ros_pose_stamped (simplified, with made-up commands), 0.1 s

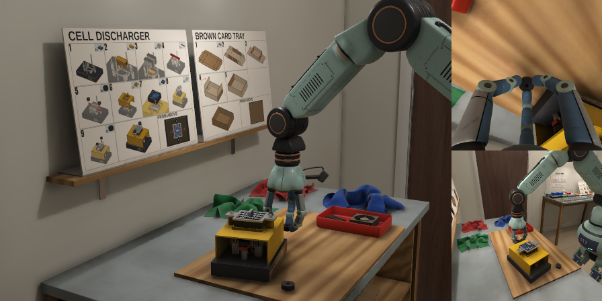R 526 -116 56, -1 0 -100, -17 98 1, 20, tips 0 -18 146, 16 9 145, -15 9 146. Base. Camera -24 1043 495, 52 -83 -20, -85 -53 -1
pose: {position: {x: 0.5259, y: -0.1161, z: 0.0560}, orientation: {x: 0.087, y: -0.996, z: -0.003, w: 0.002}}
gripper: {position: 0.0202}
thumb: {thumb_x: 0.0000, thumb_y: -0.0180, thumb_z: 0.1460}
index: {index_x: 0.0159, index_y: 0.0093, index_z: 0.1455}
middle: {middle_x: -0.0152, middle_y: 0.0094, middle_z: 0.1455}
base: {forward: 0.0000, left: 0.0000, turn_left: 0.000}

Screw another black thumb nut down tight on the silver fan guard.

pose: {position: {x: 0.5352, y: -0.0884, z: 0.0966}, orientation: {x: 0.204, y: -0.979, z: -0.002, w: 0.002}}
gripper: {position: 0.0054}
thumb: {thumb_x: 0.0000, thumb_y: -0.0062, thumb_z: 0.1405}
index: {index_x: 0.0026, index_y: 0.0007, index_z: 0.1384}
middle: {middle_x: -0.0012, middle_y: 0.0009, middle_z: 0.1376}
